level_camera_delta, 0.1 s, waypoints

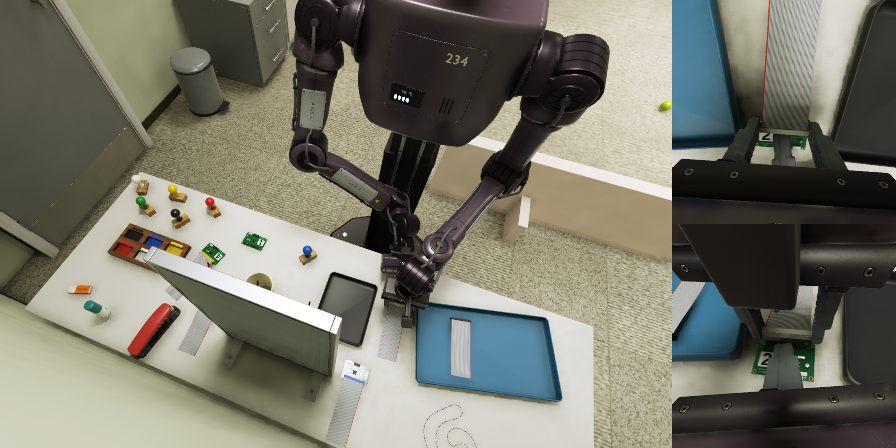R 200 943 306, -5 58 -81, -100 1 6, 0. L 193 926 281, -1 100 -1, -96 0 27, 54. Base. Camera 1741, 2 87 50, 100 -2 0

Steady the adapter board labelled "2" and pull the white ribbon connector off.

R495519504505499502500 L500486500501500501486 B500500500
